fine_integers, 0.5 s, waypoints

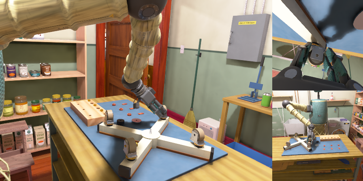R 845 -178 100, 68 -13 -72, 19 98 -1, 49. Base. Camera 205 -921 449, 54 81 -25, 84 -54 5
84484,-17798,9977,2196,23635,-977,4862,0,0,0

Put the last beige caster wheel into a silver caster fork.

84484,-17798,9748,2240,23693,-922,6180,-12,1,-7
